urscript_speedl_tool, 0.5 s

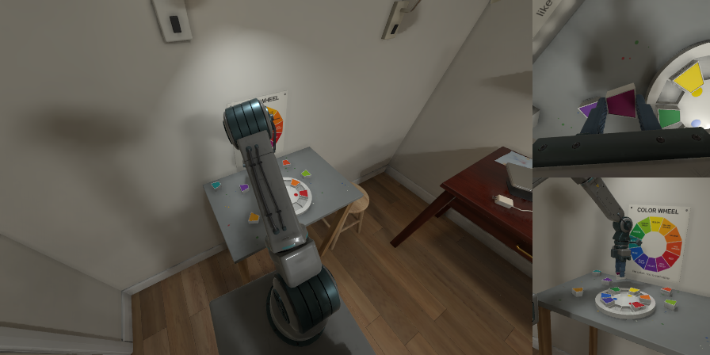R -49 676 656, 0 100 1, 99 0 -15, 40. Base. Camera 750, 0 72 69, 100 0 0

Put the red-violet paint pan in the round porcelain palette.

speedl(in_tool([-0.081, 0.258, -0.001, 0.00, 0.00, 0.44]), a=5)
rq_move(176)
set_base([0.000, 0.000, 0.000])
